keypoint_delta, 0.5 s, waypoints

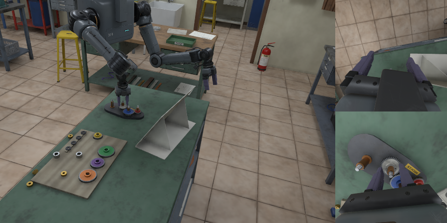R -219 971 1583, 1 100 -3, 94 0 34, 43. L 350 805 1610, 27 94 -21, -61 0 -79, 94. Base. Camera 1031, 4 54 84, 100 -8 0

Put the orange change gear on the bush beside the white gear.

R490444425495500522503500477 L500500500 B500500500
